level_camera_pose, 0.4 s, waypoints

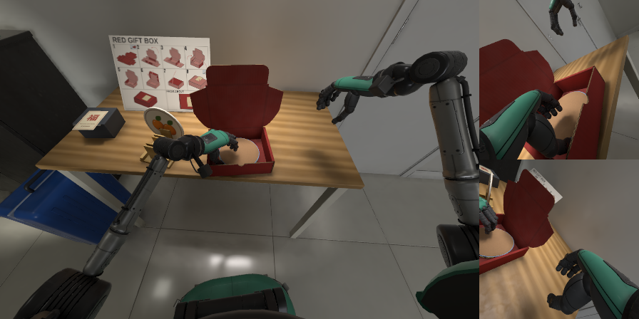R 272 291 423, -9 99 15, -46 -17 87, 47, tips 15 16 124, 21 78 125, 4 77 125, -12 78 121, -28 80 109. L -33 440 382, 25 93 26, -66 37 -65, 52, tips 14 -10 124, 21 -79 125, 4 -76 125, -12 -77 122, -27 -79 110. Base. Camera 1246, 2 77 63, 100 -2 0
R568573356491599515454483587047t500500500i500500500m500500500r500500500l500500500 L492610346525593526434537435052t500500500i500500500m500500500r500500500l500500500 B500500500

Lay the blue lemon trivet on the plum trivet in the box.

L489611343521595522432530433058t501500501i500496500m500494500r500493500l500493500
